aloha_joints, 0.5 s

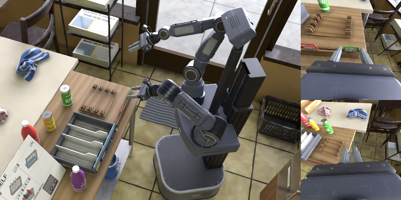R joints 35 -22 14 127 14 14 147, 416 -353 1078, 81 -12 -57, -15 -99 -1, 16. L joints -36 62 23 111 45 -58 132, 428 -198 863, 76 -40 -51, -47 -88 0, 57. Torso joints 455. Base. Camera 656 1017 2383, -17 -59 -79, -98 18 8
[-0.620, 1.087, 0.400, 1.942, 0.786, -1.011, 2.296, 0.52, 0.614, -0.378, 0.248, 2.210, 0.251, 0.253, 2.573, 0.15, 0.455, 0.000, 0.000, 0.000]

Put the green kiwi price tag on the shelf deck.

[-0.620, 1.089, 0.402, 1.939, 0.791, -1.011, 2.298, 0.38, 0.614, -0.378, 0.248, 2.210, 0.251, 0.253, 2.573, 0.15, 0.455, 0.000, 0.000, 0.000]
